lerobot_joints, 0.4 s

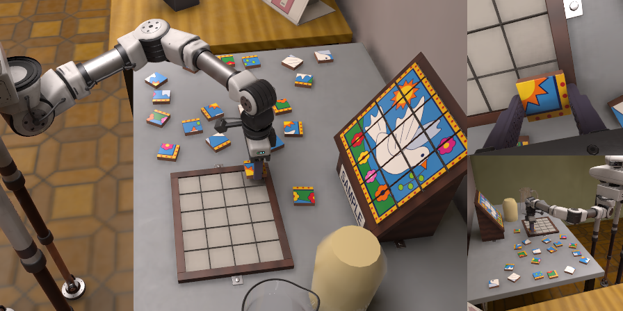R joints -13 99 87 90 81 92 121, 708 -300 51, 0 -1 -100, 31 95 -1, 50. Torso joints 617. Base. Camera 302 -1007 960, 30 61 -73, 90 -44 -1
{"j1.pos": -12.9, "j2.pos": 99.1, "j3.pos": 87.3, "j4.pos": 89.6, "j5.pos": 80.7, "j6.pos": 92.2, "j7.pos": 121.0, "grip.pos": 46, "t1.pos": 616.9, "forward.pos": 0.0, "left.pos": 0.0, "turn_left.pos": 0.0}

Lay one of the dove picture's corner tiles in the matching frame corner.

{"j1.pos": -12.7, "j2.pos": 98.6, "j3.pos": 87.9, "j4.pos": 90.1, "j5.pos": 81.3, "j6.pos": 91.7, "j7.pos": 120.4, "grip.pos": 42, "t1.pos": 616.9, "forward.pos": 0.0, "left.pos": 0.0, "turn_left.pos": 0.0}
